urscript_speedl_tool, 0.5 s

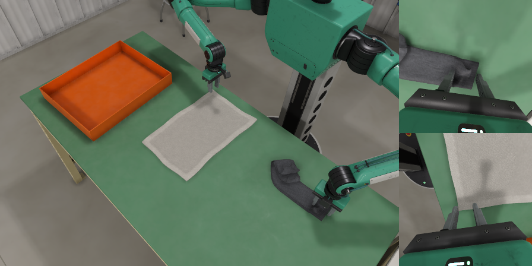R 66 1089 1106, 0 100 0, -70 0 -71, 35. L 460 1128 513, -1 100 -1, 74 0 -67, 53. Base. Camera 1145, 0 79 61, 100 0 0

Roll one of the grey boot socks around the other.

speedl(in_tool([0.000, -0.001, 0.000, 0.00, 0.00, 0.00]), a=5) # right
rq_move(174) # right
speedl(in_tool([0.000, 0.000, -0.001, 0.01, 0.00, 0.00]), a=5) # left
rq_move(224) # left
set_base([0.000, 0.000, 0.000])
